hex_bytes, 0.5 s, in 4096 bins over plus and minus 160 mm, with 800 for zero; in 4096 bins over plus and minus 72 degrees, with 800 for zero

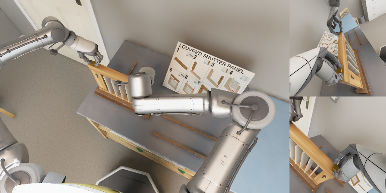R -17 780 417, -1 100 -1, 26 1 97, 16, tips 16 34 134, 26 67 135, 6 65 135, -11 47 60. L -267 782 542, -1 100 1, -100 -1 8, 16, tips 16 -34 133, 25 -67 134, 6 -66 134, -11 -47 60. Base. Camera 1100, -2 91 42, 100 2 0

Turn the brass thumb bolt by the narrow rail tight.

8137FE81880280CDD1FD47F480380B8008008008008008008008008007DB8108058027F9DD7FC1800800800800800800800800800800800800800800800
